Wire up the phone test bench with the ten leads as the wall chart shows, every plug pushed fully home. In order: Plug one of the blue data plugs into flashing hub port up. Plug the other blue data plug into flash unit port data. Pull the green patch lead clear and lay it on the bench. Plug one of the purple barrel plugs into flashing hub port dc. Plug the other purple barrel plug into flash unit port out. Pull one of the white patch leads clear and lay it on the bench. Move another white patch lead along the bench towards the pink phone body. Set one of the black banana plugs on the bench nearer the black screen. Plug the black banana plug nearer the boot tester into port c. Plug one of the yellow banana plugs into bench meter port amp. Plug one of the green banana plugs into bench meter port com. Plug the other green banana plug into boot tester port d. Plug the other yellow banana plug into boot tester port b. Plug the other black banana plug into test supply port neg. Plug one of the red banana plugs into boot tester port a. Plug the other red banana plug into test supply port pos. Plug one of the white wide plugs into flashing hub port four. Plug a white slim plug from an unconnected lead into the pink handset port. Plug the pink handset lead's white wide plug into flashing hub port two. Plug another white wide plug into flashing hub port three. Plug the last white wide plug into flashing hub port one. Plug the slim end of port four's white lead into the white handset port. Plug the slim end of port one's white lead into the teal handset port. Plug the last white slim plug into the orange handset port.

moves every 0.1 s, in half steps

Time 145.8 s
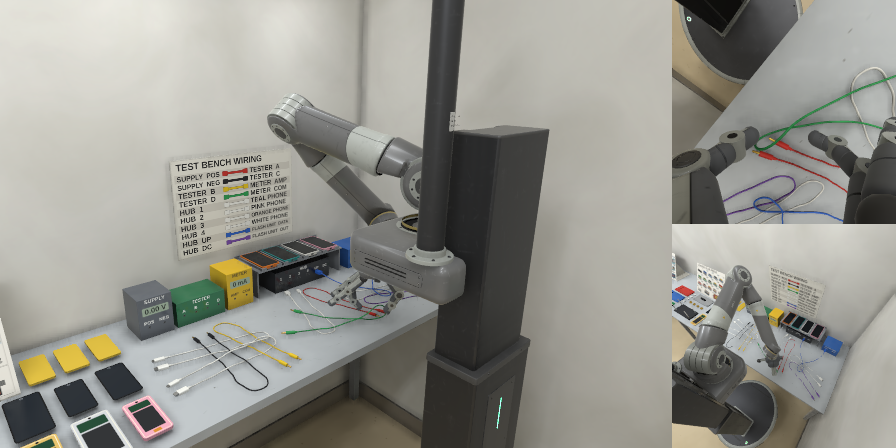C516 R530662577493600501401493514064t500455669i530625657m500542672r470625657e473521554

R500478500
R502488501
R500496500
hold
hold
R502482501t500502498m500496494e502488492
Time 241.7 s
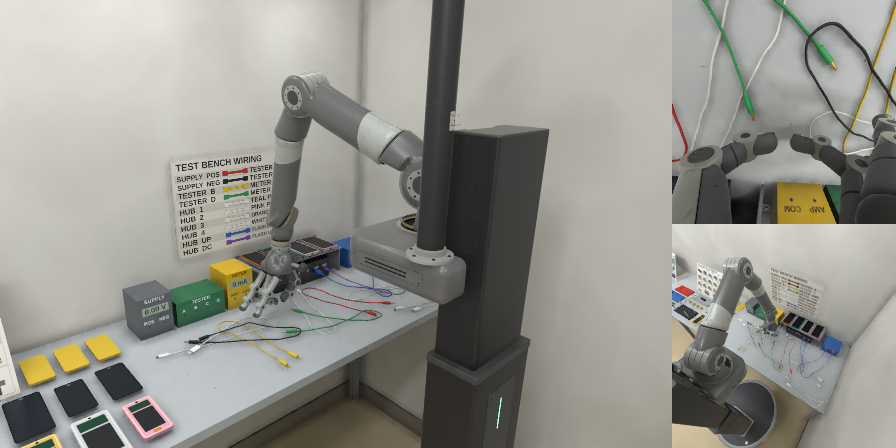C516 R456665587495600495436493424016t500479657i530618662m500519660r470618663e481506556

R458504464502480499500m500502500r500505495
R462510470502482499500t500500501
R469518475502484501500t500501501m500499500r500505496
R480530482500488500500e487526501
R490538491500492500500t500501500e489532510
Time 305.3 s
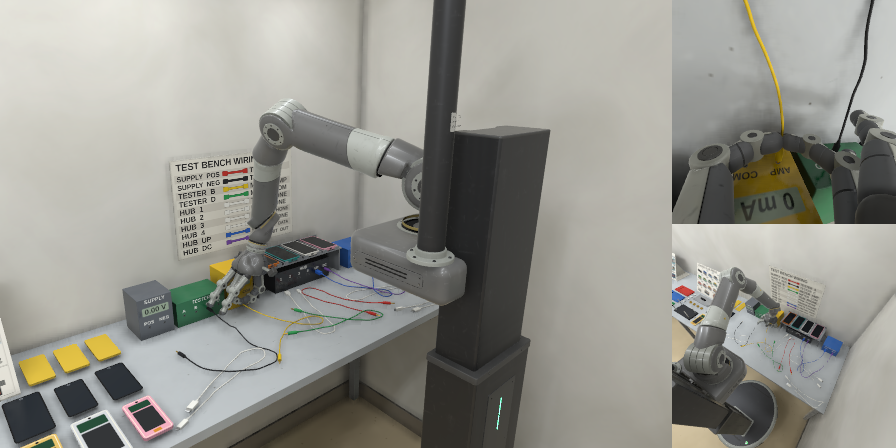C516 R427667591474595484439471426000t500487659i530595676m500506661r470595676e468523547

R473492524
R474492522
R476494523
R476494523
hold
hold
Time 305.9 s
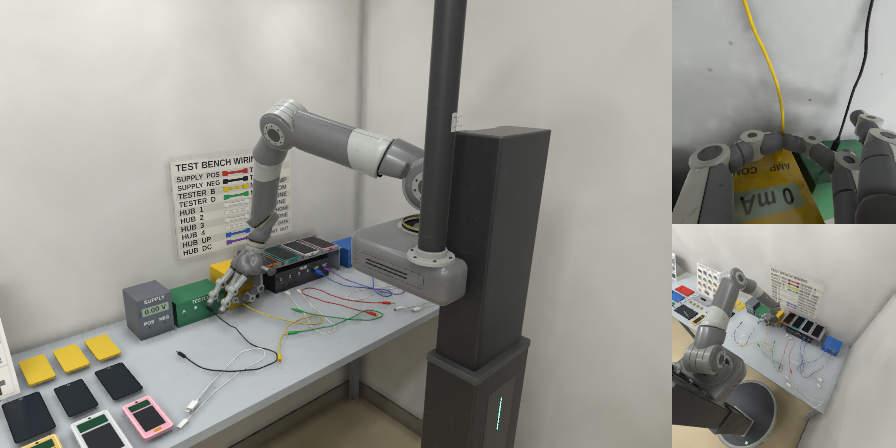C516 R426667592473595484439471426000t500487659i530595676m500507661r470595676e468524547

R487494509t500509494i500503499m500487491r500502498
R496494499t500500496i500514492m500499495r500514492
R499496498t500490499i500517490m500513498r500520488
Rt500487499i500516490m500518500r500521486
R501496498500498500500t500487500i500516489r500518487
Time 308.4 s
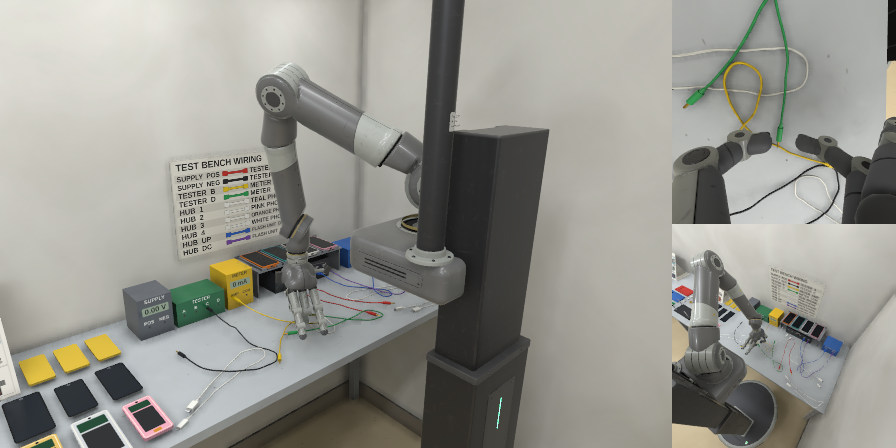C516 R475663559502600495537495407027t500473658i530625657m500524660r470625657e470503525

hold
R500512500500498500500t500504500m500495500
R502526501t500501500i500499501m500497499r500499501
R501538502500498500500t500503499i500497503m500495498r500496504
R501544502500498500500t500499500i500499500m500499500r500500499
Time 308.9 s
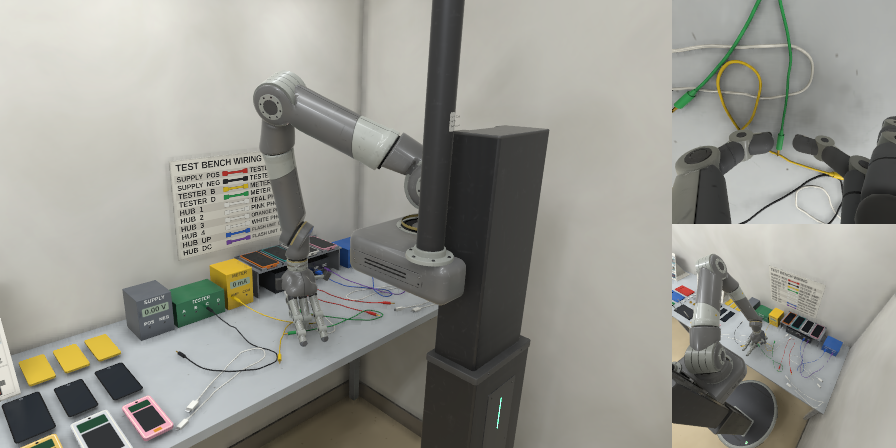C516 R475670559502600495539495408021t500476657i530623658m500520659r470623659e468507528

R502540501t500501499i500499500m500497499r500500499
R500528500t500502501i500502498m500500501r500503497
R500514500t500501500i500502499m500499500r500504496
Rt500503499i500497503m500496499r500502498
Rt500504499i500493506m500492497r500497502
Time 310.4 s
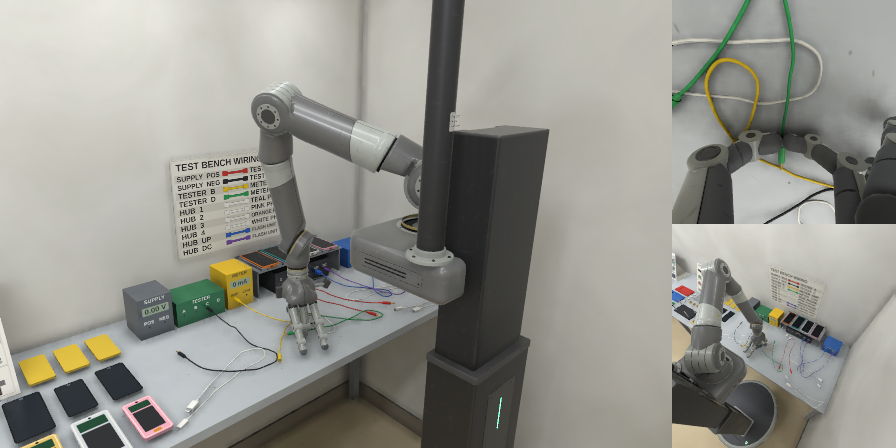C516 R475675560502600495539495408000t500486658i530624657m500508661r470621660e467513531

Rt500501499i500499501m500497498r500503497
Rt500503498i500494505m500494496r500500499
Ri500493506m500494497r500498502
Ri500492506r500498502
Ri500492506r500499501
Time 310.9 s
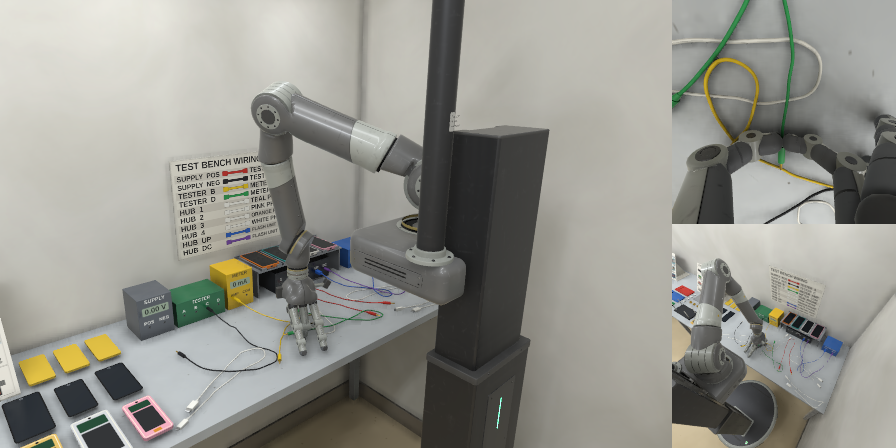C516 R475675560502600495539495408000t500486657i530616664m500508660r470617664e467513531

Ri500493505
Ri500493504r500499501
hold
R500500500
R500494500
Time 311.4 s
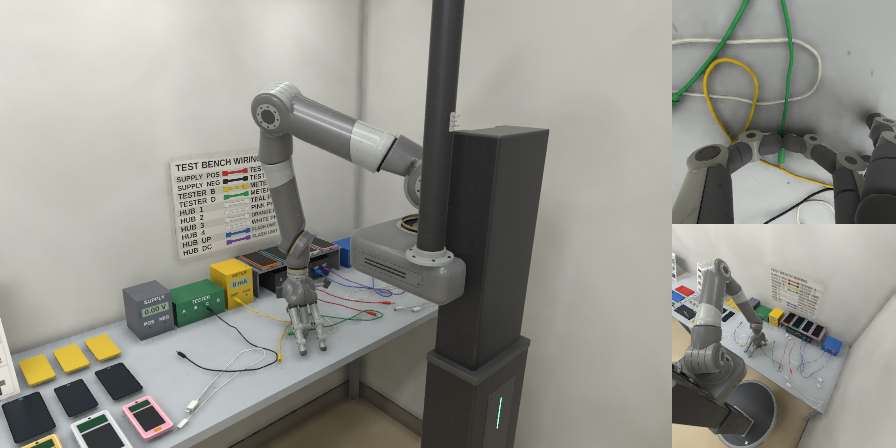C516 R475675559502600495539495408000t500486657i530610668m500508660r470616664e467513531

R499488502
R499480502
R500472500
R500468500
R500468500
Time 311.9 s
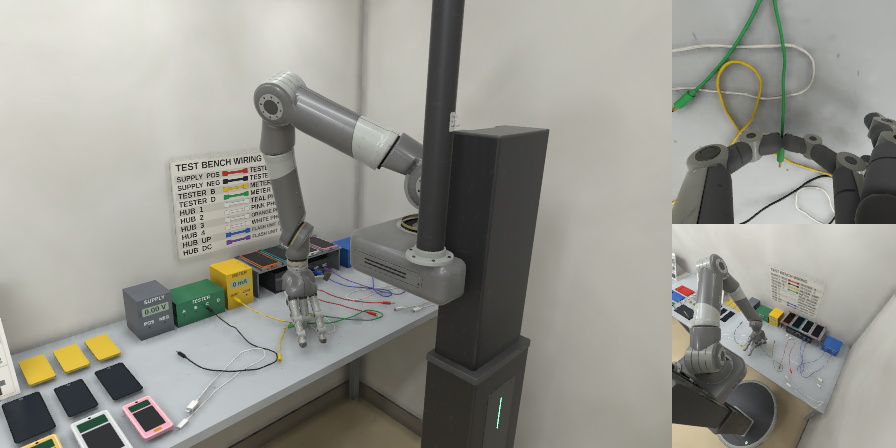C516 R475669559502600495539495408000t500486657i530609668m500507660r470616664e469507529

R500474500
R500480500
hold
R500498500
hold
hold
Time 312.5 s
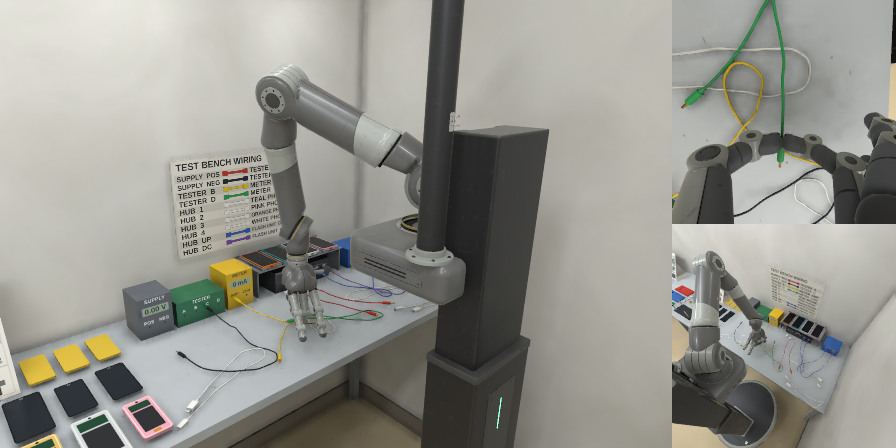C516 R475665559502600495539495408000t500486657i530609668m500507660r470616664e470504527

R504482501500502500500i500501500
R508462502500504500500i500502499r500500499
R514436504500510500500i500503499r500501499
R519414505500516500500i500503499r500501499
R523396508499522502500i500502499r500497502
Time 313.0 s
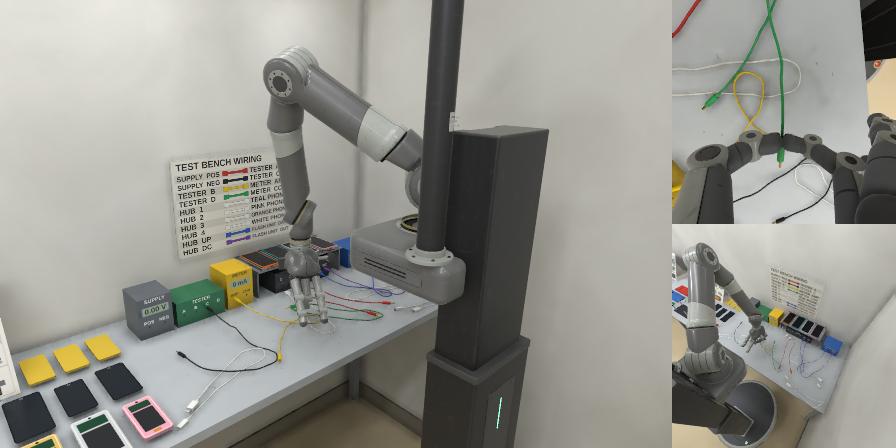C516 R477654560501600495534495406000t500486657i530612667m500507660r470616664e477492522

R527386509501526502500r500497502
R527382507502526501500i500502498r500497502
R527382507500526500500i500501499
R527384509501526498500e582436441
R525386508501524498500e587442442
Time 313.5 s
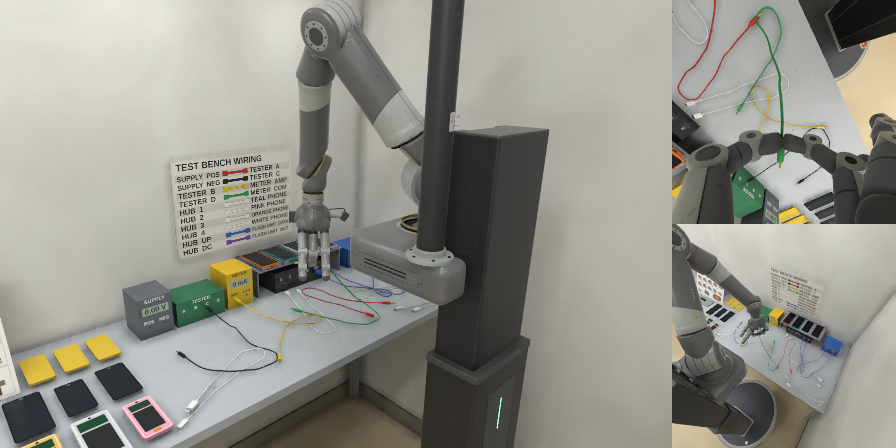C516 R484622562498600496510496401000t500486657i530614666m500507660r470613666e499470508

R521398506500522500500e586452456
R519418507501520498500e572464469
R514452510501514498500e542482482
R508486510501510498500e508498494
R500526508501512498500e469514507
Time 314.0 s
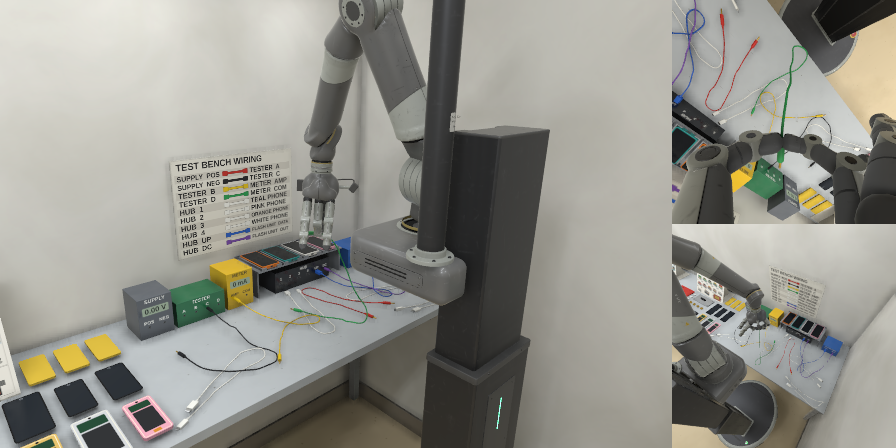C516 R489601565497600497492497400000t500486657i530614666m500507660r470613666e515461501

R492560506502516501500e437528519
R488586507502520501500
R485602509502522501500
R485612509501524502500
R483616508501524502500
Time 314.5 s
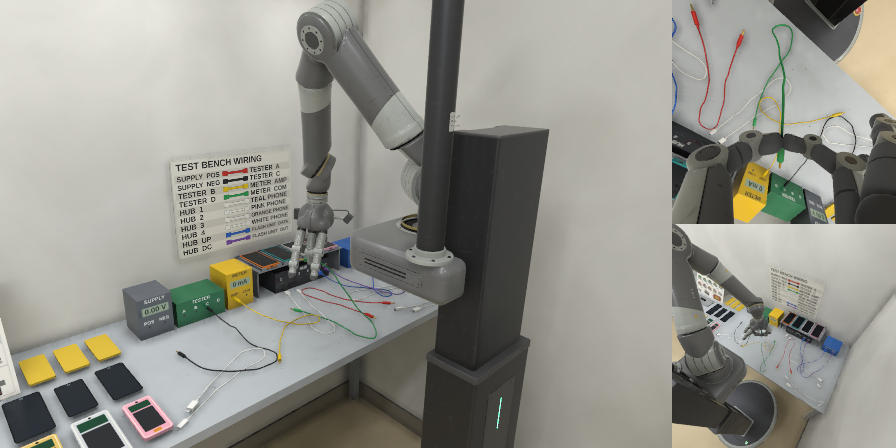C516 R486625566497600499472498404000t500486657i530614666m500507660r470613666e492475512

R479616511503524503500
R472612511503524503500e431582559
R455592521501524502500e442578541
R434566532501524502500e455568523
R411538541503524503500e464554503
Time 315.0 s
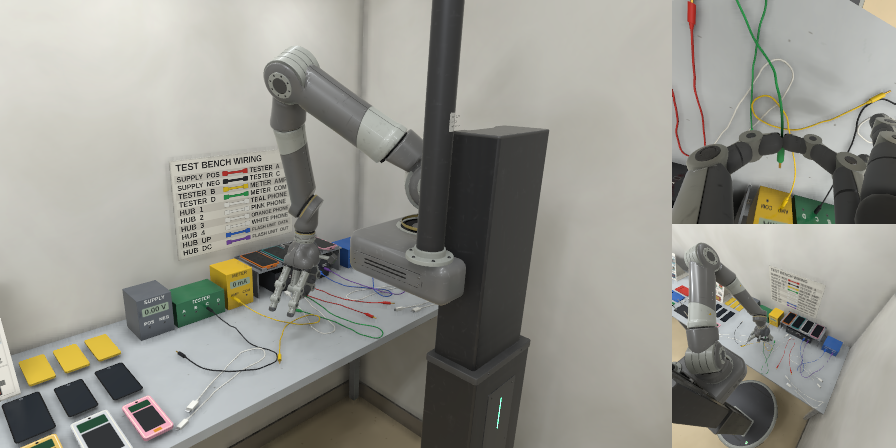C516 R475653572496600501450499413000t500486657i530614666m500507660r470613666e474496524

R397518548503524503500e468548490
R394524549501524502500e465560493
R398540550501522502500
R412546552501518502500
R428542554503512503500
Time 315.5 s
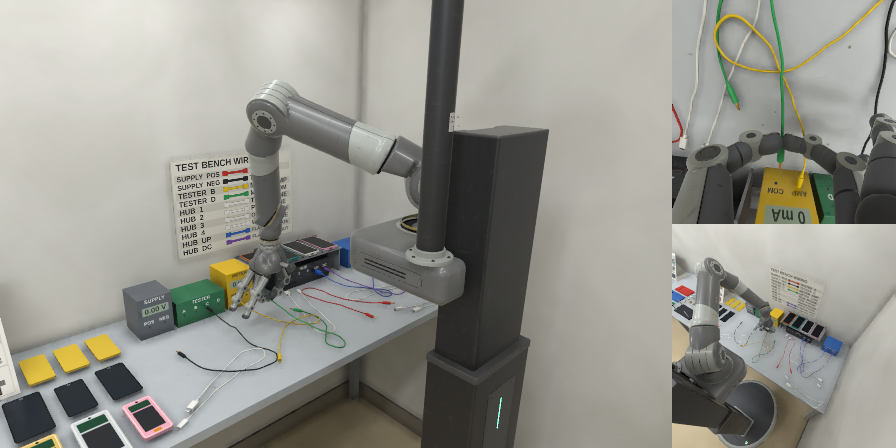C516 R448662586496600503433500426000t500486657i530614666m500507660r470613666e464515524

R449530547
R466518535501502502500
R485508519
R496502507
hold
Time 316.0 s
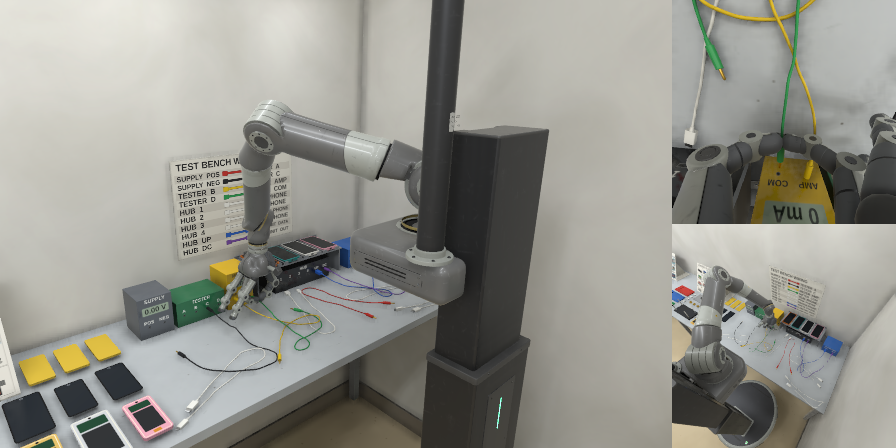C516 R440667593495600504431500428000t500486657i530614666m500507660r470613666e462524528

hold
R495496505
R489494512502500501500
R491498512
R492504508
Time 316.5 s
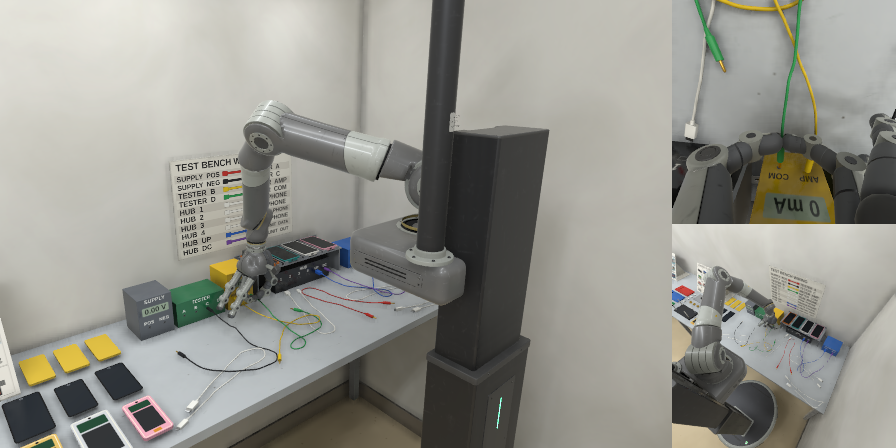C516 R438666595495600505431500428000t500486657i530614666m500507660r470613666e462524528

R494506507
R494504507
R495504505r500501500
R497504503
R497502505
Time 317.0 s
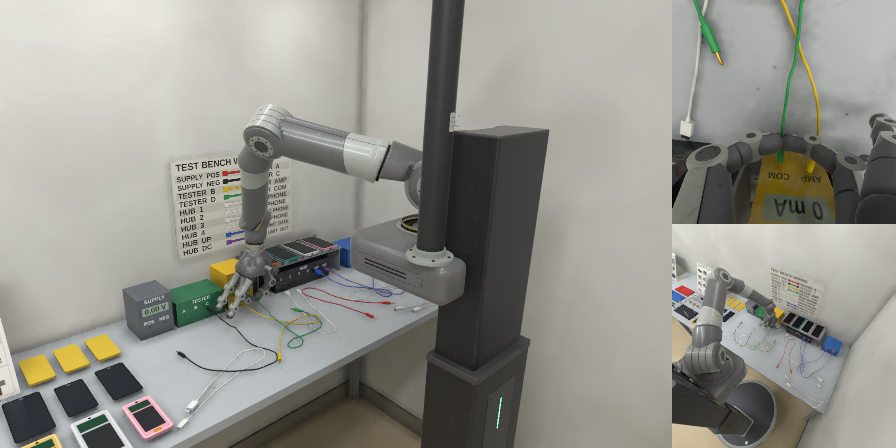C516 R437668597495600505431500428000t500486657i530614666m500507660r470615665e462527529

R495500505r500504497
R493496504
R490494506i500499501m500494497r500503498
R490494508t500504498i500498502
R490494508t500505498i500496502m500493496r500498501
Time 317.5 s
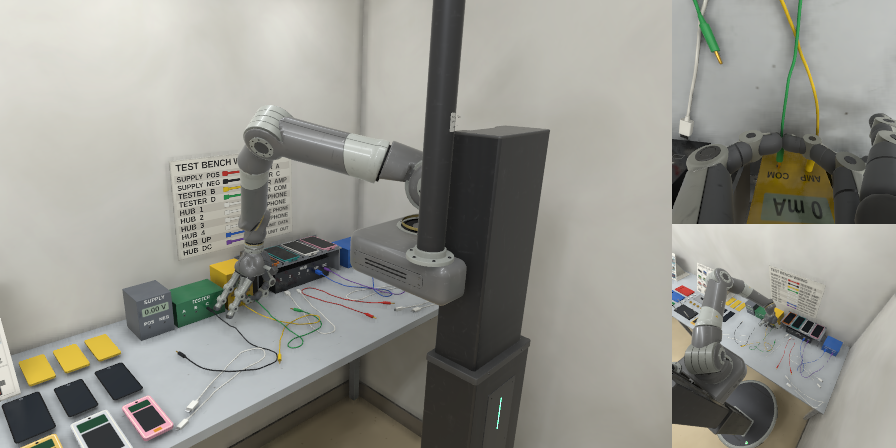C516 R436668597495600505431500428000t500486658i530613666m500507660r470618663e461527529

Ri500498501m500492495r500498502
Rt500506497i500498501m500491495r500496503
R489496510i500496503r500494504
Rt500507496i500494504m500490494r500495503
R490496508m500489493r500495503
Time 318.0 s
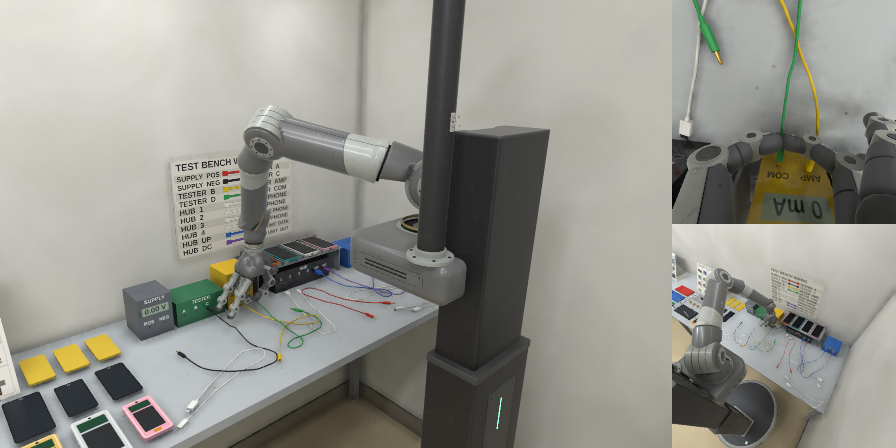C516 R436668597495600505430500428000t500486658i530607670m500507660r470611668e461527529

R495496503t500508496i500497502m500488493r500494504
R503498497t500508495i500497502m500487492r500493504
R505496495498498499500t500509495i500497502r500494504
R507494496497498497500i500497501r500495503
R502498501t500505497i500497501m500492495r500495503
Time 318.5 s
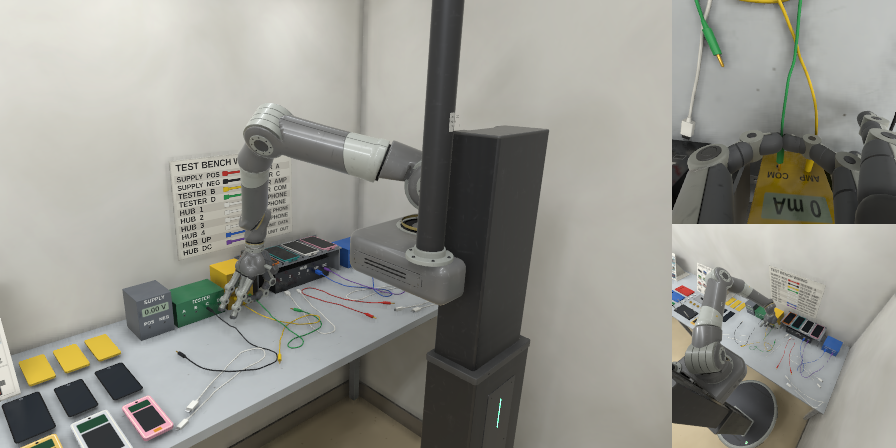C516 R437667596495600504431500428000t500487658i530603673m500506660r470603673e462526529

R497502503499500498500i500497501
R497504505i500495502
R497504505i500495502
R497502505t500505498i500496502m500493496r500499500
R495500505
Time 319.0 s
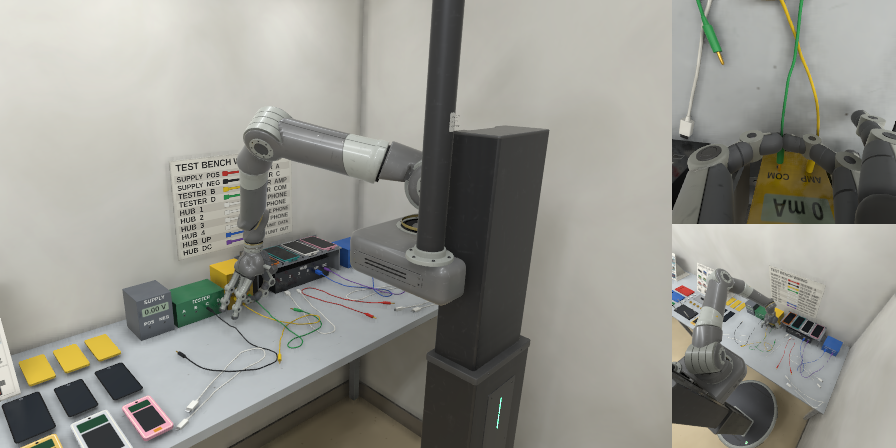C516 R436668597497600503431500428000t500487658i530596676m500506660r470599675e461528530

R494496507t500506497m500492495r500499500
R492492506m500490494r500497501
R492492508t500507496m500488493
R489494510t500508495m500487492
Rt500509494m500486491
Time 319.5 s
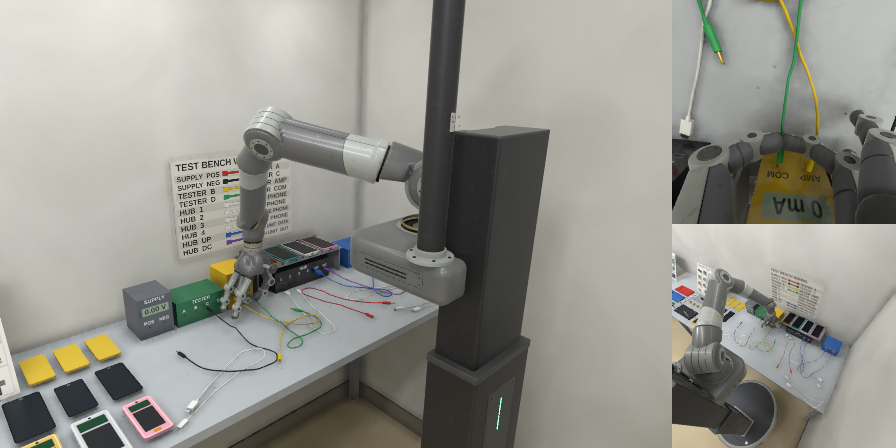C516 R436667597497600503431500428000t500487658i530595676m500507661r470596676e461528530

Rt500510494m500485490r500499500
hold
hold
R495496505
R500498500
R503500497
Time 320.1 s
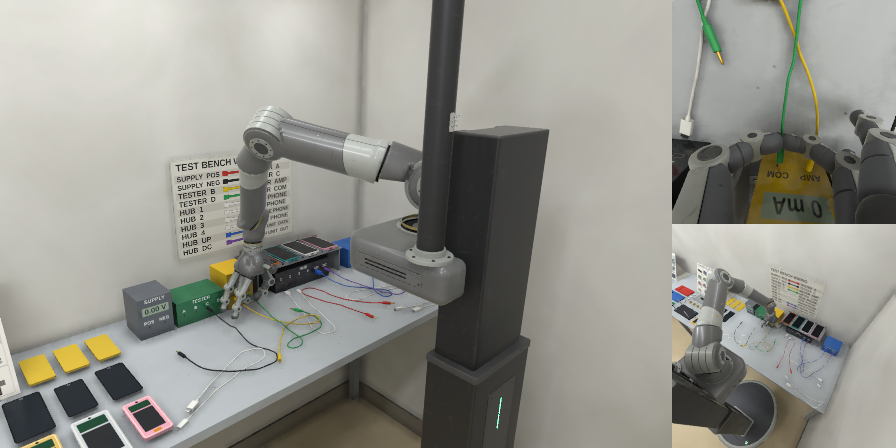C516 R436667597497600504431500428000t500487658i530595676m500507661r470594676e461527529

R506500493
R506500491
R506500491
hold
hold
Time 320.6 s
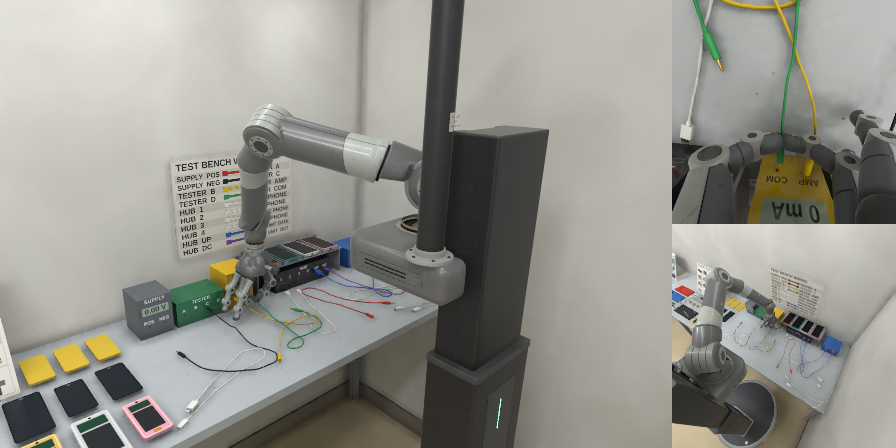C516 R437667595497600504431500428000t500487658i530595676m500507661r470594676e461526529

hold
R501498502
R503498505
R501500504
R499502504
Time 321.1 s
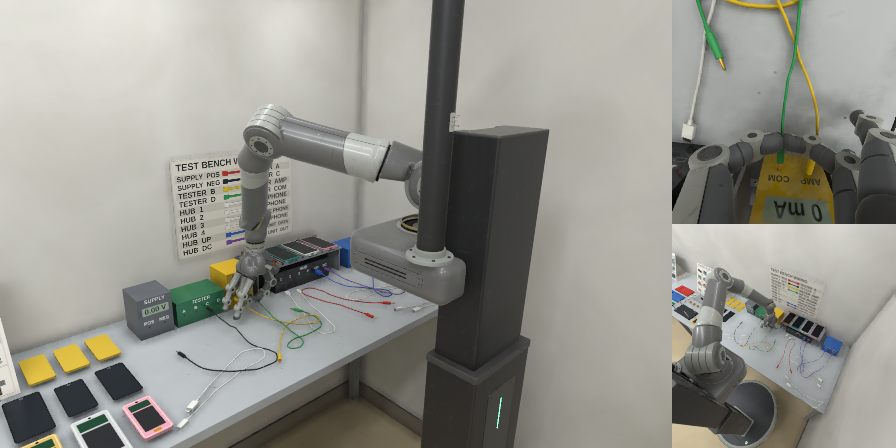C516 R438667596497600504431500428000t500487658i530595676m500507661r470594676e462526529

R497504505
R495504505
R495504505
R497502505
R497502503
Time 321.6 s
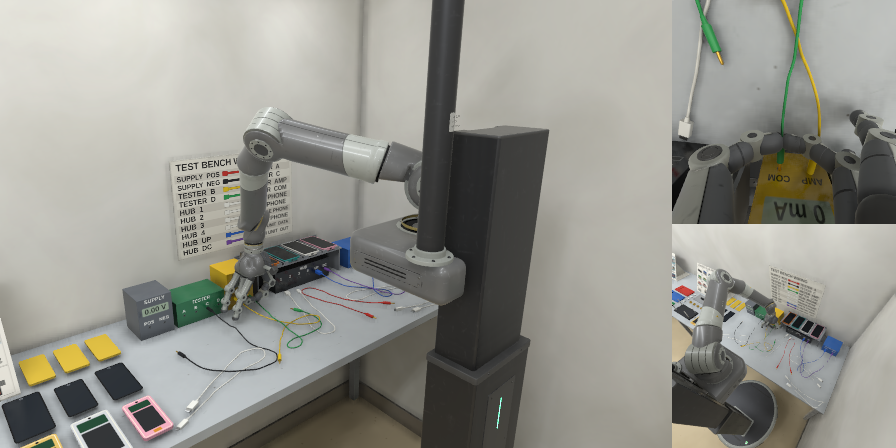C516 R436668597497600503431500428000t500487658i530595676m500507661r470594676e461528530

R497500503
R495494505
R493490504
R490488506501502502500
R490486508
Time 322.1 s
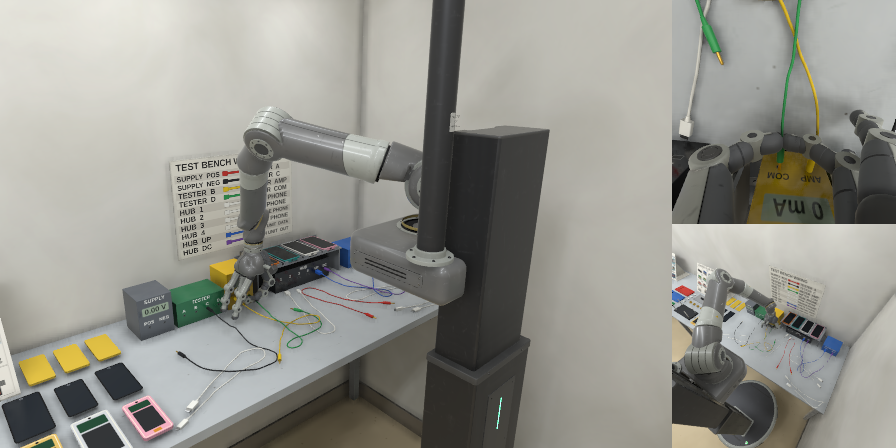C516 R436667597497600503431500428000t500487658i530595676m500507661r470594676e461528530

hold
hold
hold
R497498503
R501498498
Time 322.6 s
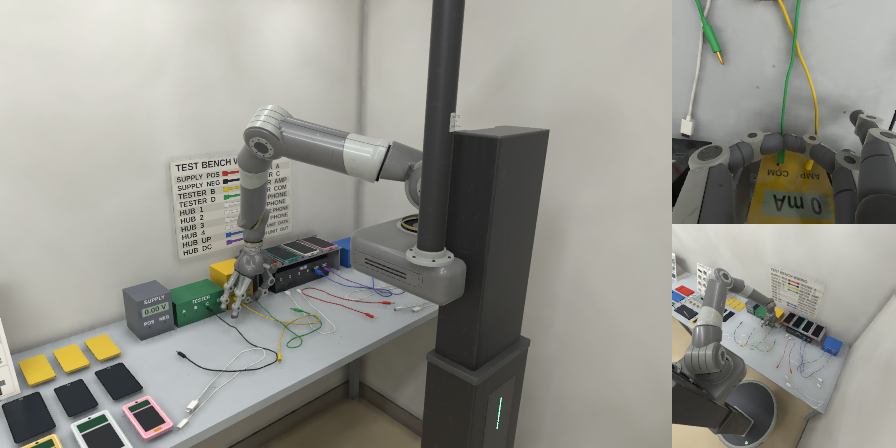C516 R436667597496600504430500428000t500487658i530595676m500507661r470594676e462527529

R506500493500500500500
R511502488
R513504489
R511504490
R506502493
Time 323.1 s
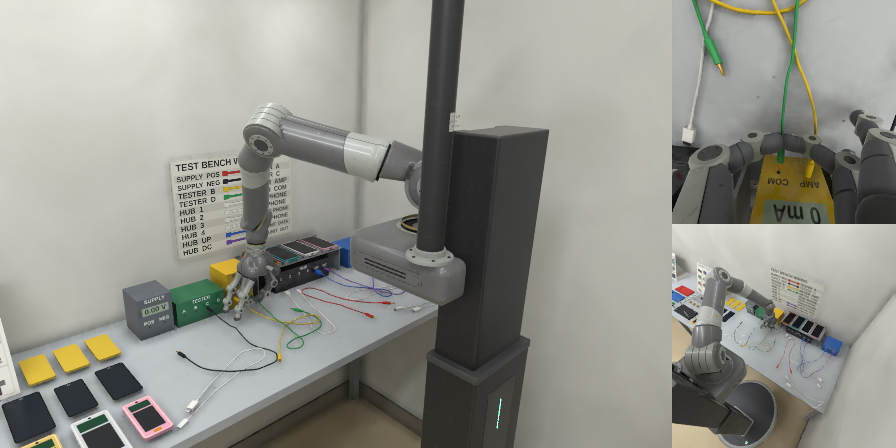C516 R438667595496600504430500428000t500487658i530595676m500507661r470594676e462525528

hold
hold
hold
R497498505497502497500
R494498509495502495500
R494498509497502495500
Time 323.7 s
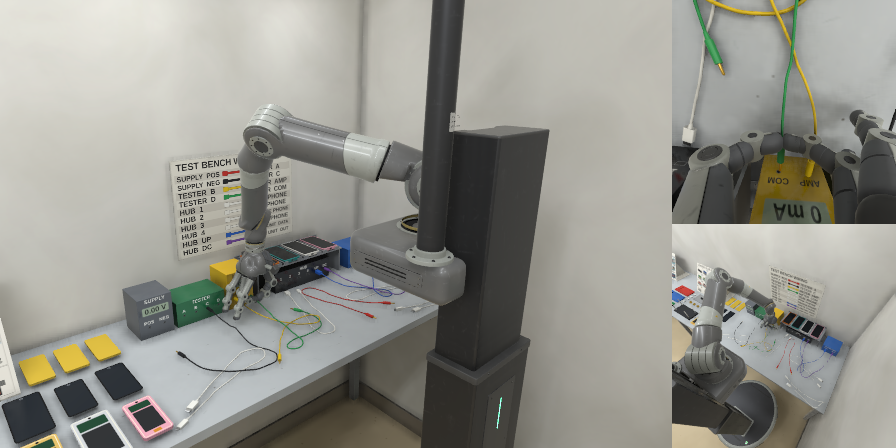C516 R438667595498600502430500429000t500487658i530595676m500507661r470595676e461527529

R497498505497504497500
R497498503
R499500504
hold
hold
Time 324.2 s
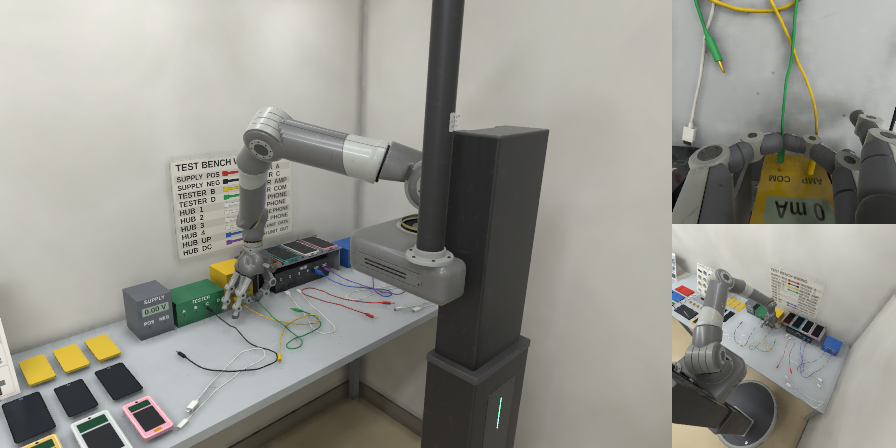C516 R437667596500600500429500430000t500487658i530595676m500507661r470595676e461528530

hold
R498502501
hold
R498504501
R499504504
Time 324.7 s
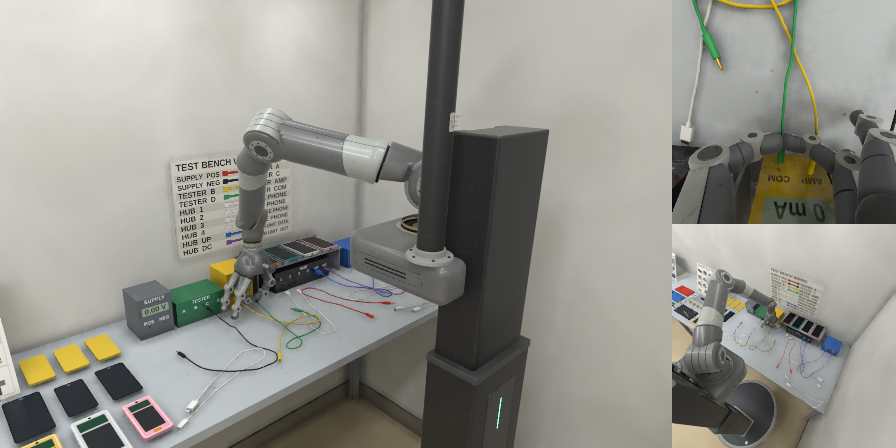C516 R437668596499600500429500430000t500487658i530595676m500507661r470595676e461529530

R499502504
R497500503
R497500503
R497500503
R497498505
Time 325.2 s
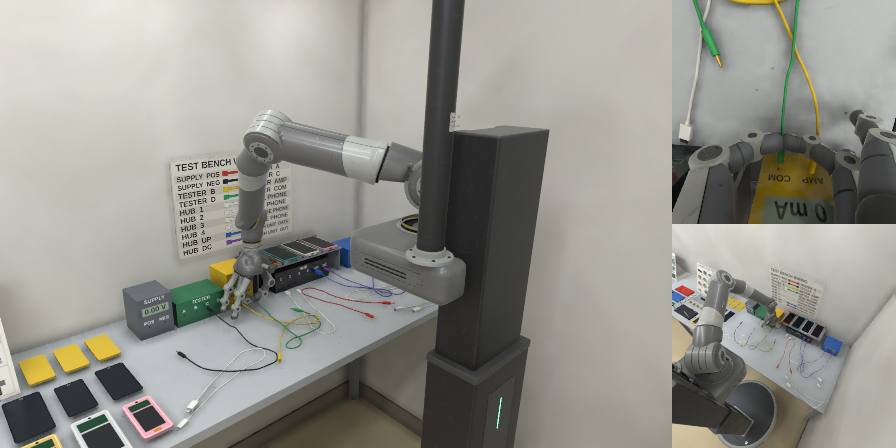C516 R436668597500600500429500430000t500487658i530595676m500507661r470595676e461530531

R494498507
hold
hold
R495496505
hold
hold
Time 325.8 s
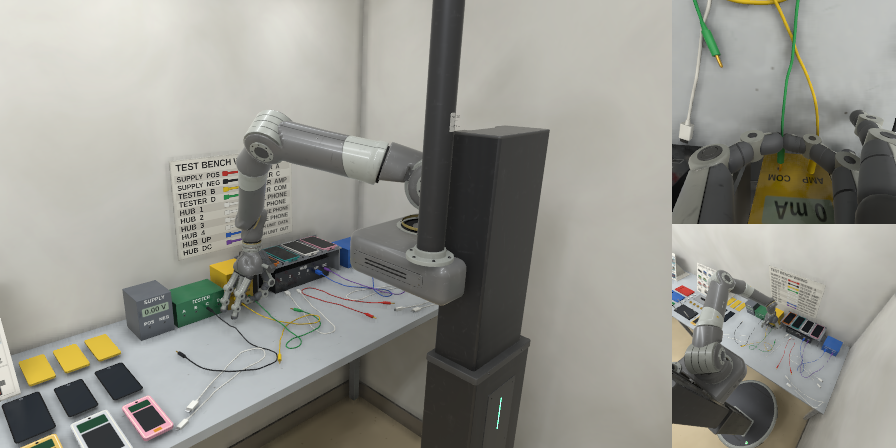C516 R436668597500600500429500430000t500487658i530595676m500507661r470595676e461530531

R499498502
R505500497
R503502497
hold
R502502499
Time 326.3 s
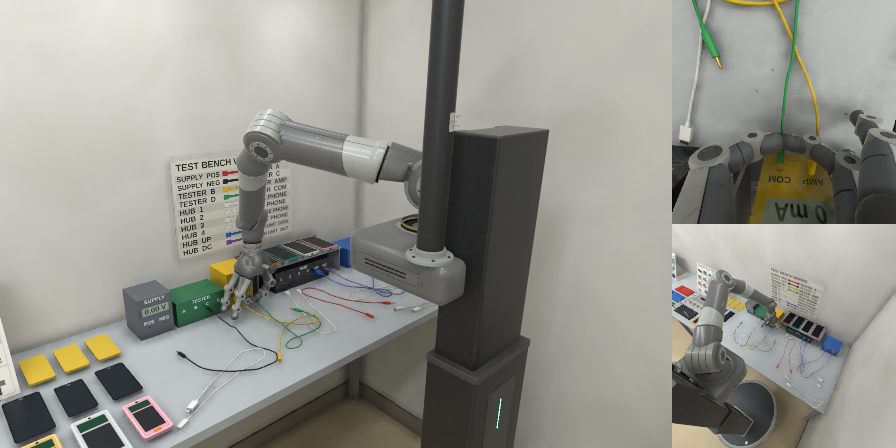C516 R437668596499600501429500430000t500487658i530595676m500507661r470595676e461529530

R502502501
hold
hold
hold
R498500501
hold
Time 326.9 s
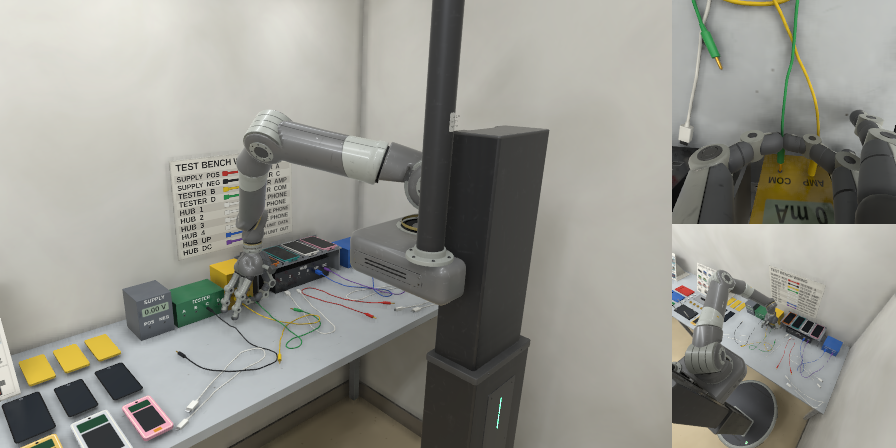C516 R437668597499600500429500430000t500487658i530595676m500507661r470595676e461530531

R497500503
R497498505
R497498505
R497496503
R495494505
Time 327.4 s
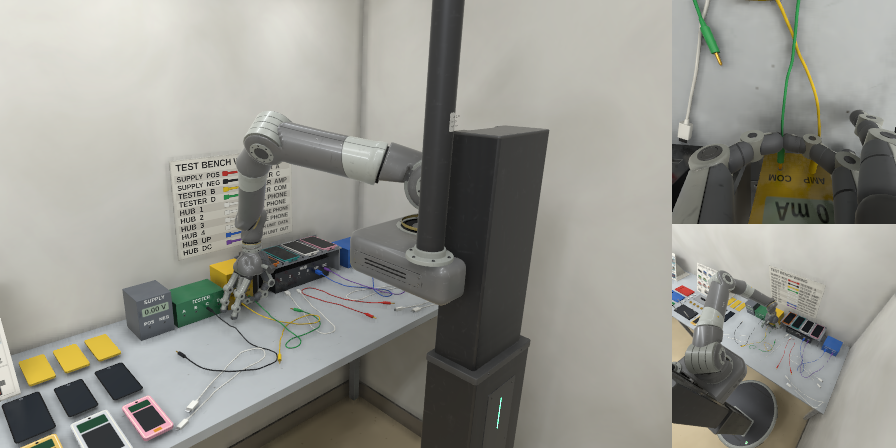C516 R436668597500600500429500430000t500487658i530595676m500507661r470595676e461530531

R495494505
R495492505
R495492505
hold
hold
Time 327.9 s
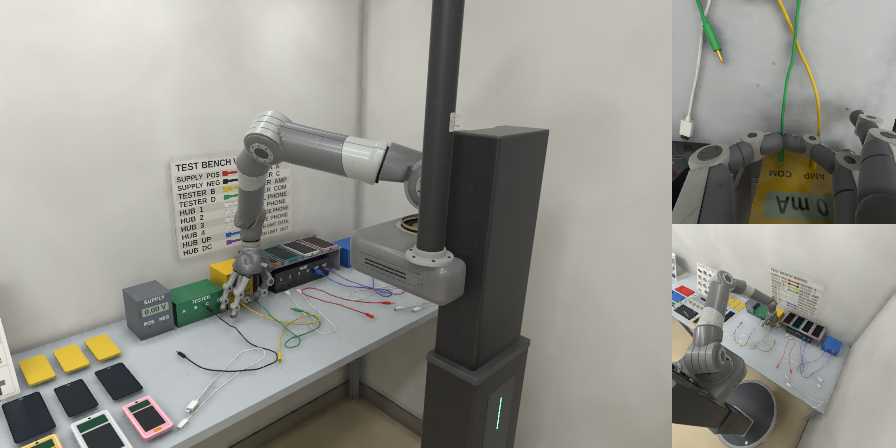C516 R435668598500600500429500430000t500487659i530595676m500507661r470595676e461530531

R493496504505494505500
R490494508510486511500
R487492509511484513500
R485494511512486511500
R480492513508492508500
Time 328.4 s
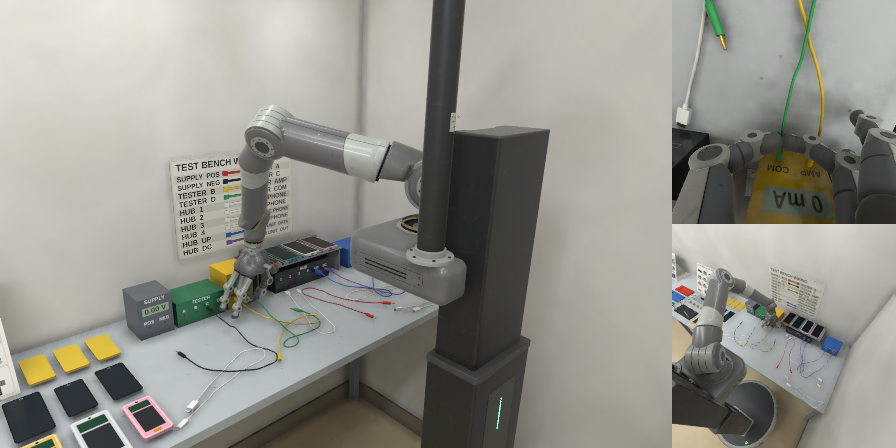C516 R434667599493600506436500423000t500487659i530595676m500507661r470595676e462527531

R478492513
R476492514
R473492518
hold
hold
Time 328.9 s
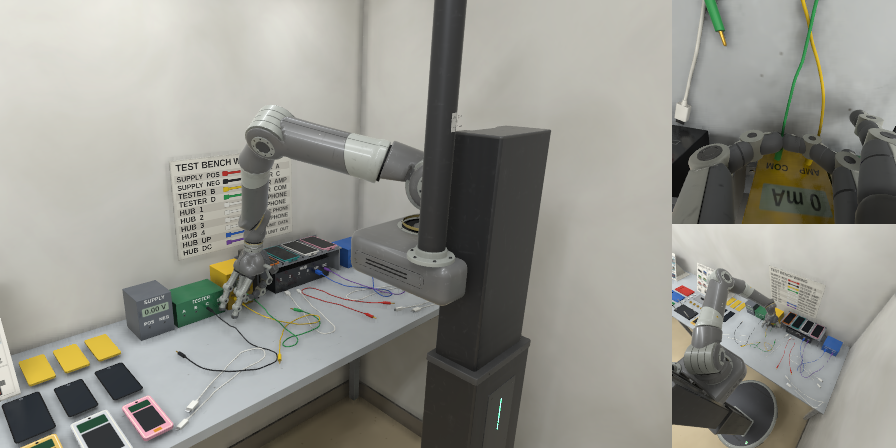C516 R434667599492599507436500423000t500487659i530595676m500507661r470595676e462527531

R484492506
R493490496t500505495i500508496m500492494r500508497
R495492495t500494499i500519490m500507498r500520489
R497494497t500488499i500522486m500517499r500526483
R499494498t500487500i500520486m500519501r500521485
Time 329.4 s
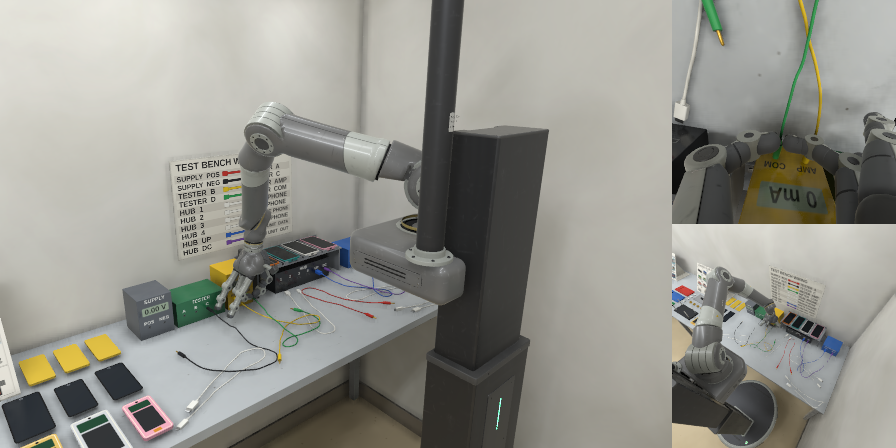C516 R434666598491599508437500422007t500481659i530613667m500512659r470613666e462525530

R503494497t500488500
R508488492t500494499i500509492m500505501
R516478486t500499499i500505496
R536468480498496499500i500505496
R553462481495490497500
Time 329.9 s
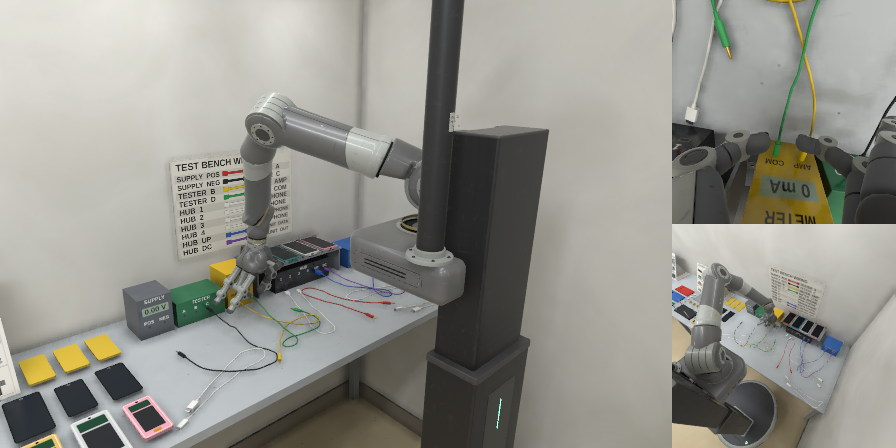C516 R436662596490599508437500422029t500472658i530622659m500525660r470625657e464518528

R572472486493484496500t500501500i500501498
R589484492493478496500i500501498
R601496493491476494500i500503497
R603504494490476491500
R590516494492478492500
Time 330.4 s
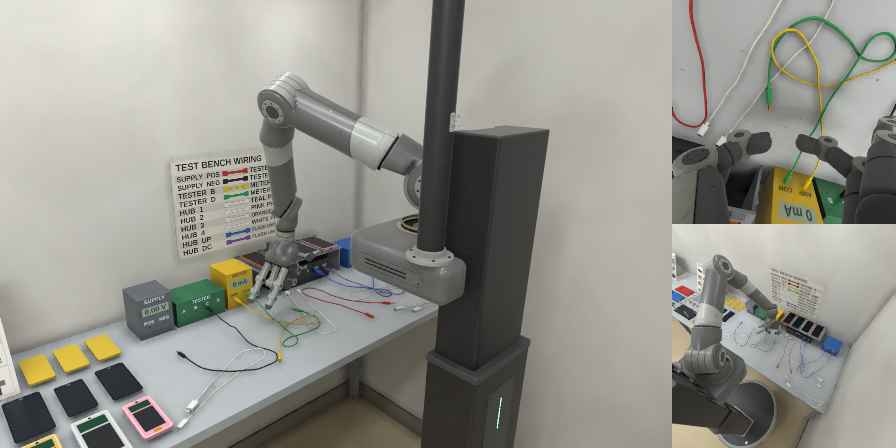C516 R463658592495600499455497411028t500473658i530622660m500525660r470625657e470508535

R574524494493482494500
R552526497495488497500
R533522498499494498500
R517512498
hold
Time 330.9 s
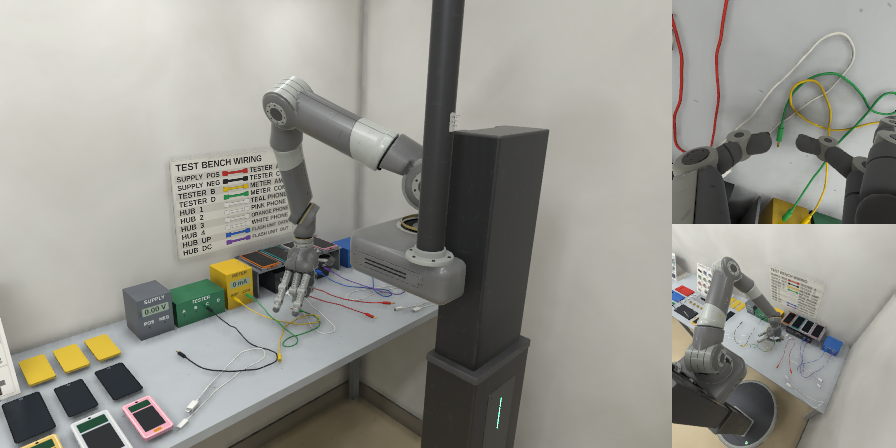C516 R476663591498600495465495407028t500473658i530622659m500525660r470625657e472511542

hold
hold
R493506502t500504500i500502498m500496500
R488514505t500505500m500495500
R483522508m500495500
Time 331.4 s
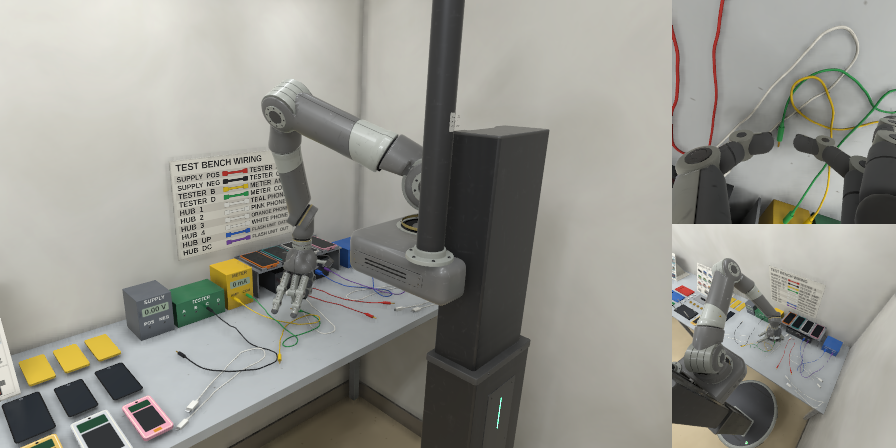C516 R474665592498600495464495407021t500476658i530622660m500521660r470625657e471512542

R483530510t500503500
R486534507500502500500t500499500m500498499r500499500
R488536505t500501499i500501499m500495498r500497503
R493530502t500499500i500503497m500499500r500501499
R498520501t500502499i500502498m500497499r500499501
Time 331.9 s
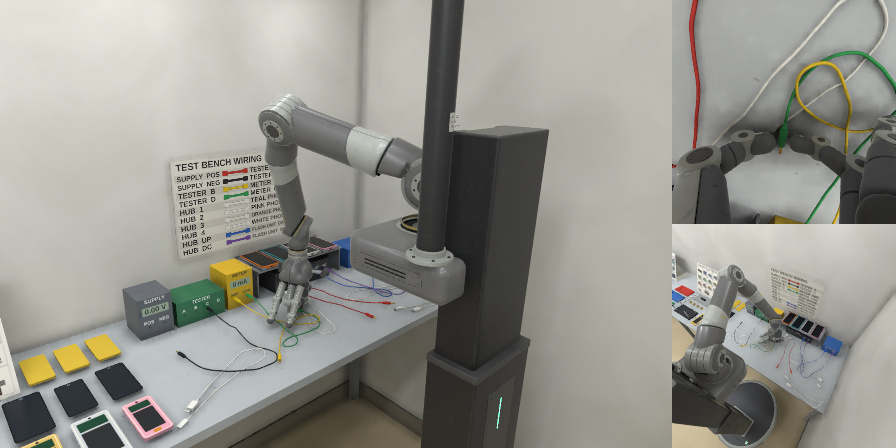C516 R471674593498600495463495407016t500477657i530620661m500517659r470624658e469521545

R499510502t500502500i500505496m500502501r500501499
Rt500502501r500503497
hold
hold
Rt500503501m500496500r500503497
